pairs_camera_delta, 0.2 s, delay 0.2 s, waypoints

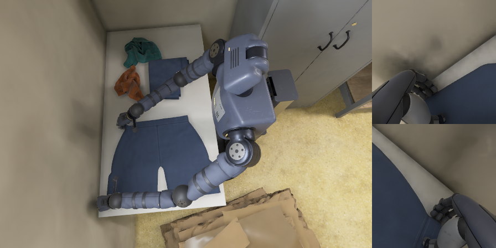R -358 16 1284, 2 33 94, -99 11 -2, 44, tips 15 17 124, 21 76 125, 4 76 126, -12 77 122, -28 79 109. L -418 414 1146, 2 33 94, 99 -11 2, 44, tips 14 -17 124, 21 -76 125, 4 -76 125, -12 -77 122, -28 -79 109. Base. Camera 2025, -2 -33 -94

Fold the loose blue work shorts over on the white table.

R: position x=+1 y=+1 z=+5 rotation rx=+0.1 ry=+0.0 rz=+0.0 grip=-1 thumb thumb_x=+0 thumb_y=+0 thumb_z=+0 index index_x=+0 index_y=+0 index_z=+0 middle middle_x=+0 middle_y=+0 middle_z=+0 ring ring_x=+0 ring_y=-1 ring_z=+0 little little_x=+0 little_y=+0 little_z=+0 | L: position x=+0 y=+1 z=+5 rotation rx=+0.0 ry=+0.0 rz=-0.1 grip=-1 thumb thumb_x=+1 thumb_y=+0 thumb_z=+0 index index_x=+0 index_y=+0 index_z=+0 middle middle_x=+0 middle_y=+0 middle_z=+1 ring ring_x=+0 ring_y=+0 ring_z=+0 little little_x=+0 little_y=+0 little_z=+0 | base forward=+0 left=+0 turn_left=+0.0
